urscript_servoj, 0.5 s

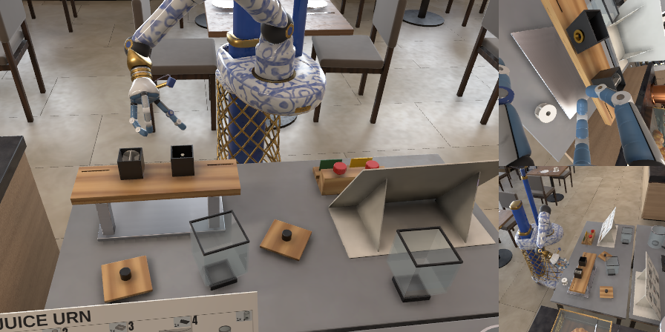R joints 61 44 -30 99 86 69 -69, 315 -504 205, 77 -10 -62, 18 -91 37, 78, tips 0 -111 129, 13 8 146, -13 8 146. Torso joints 528. Base. Camera 1359 -664 891, -72 32 -62, 39 92 3
servoj([1.0607, 0.7676, -0.5245, 1.7302, 1.4937, 1.1979, -1.2106])
rq_move(114)
set_thumb([0.000, -0.111, 0.129])
set_index([0.013, 0.008, 0.146])
set_middle([-0.013, 0.008, 0.146])
set_torso([0.528])
set_base([0.000, 0.000, 0.0000])

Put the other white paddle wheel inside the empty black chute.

servoj([1.0766, 0.8906, -0.6050, 1.6213, 1.3516, 1.2928, -0.4778])
rq_move(115)
set_middle([-0.012, 0.009, 0.147])
set_torso([0.527])
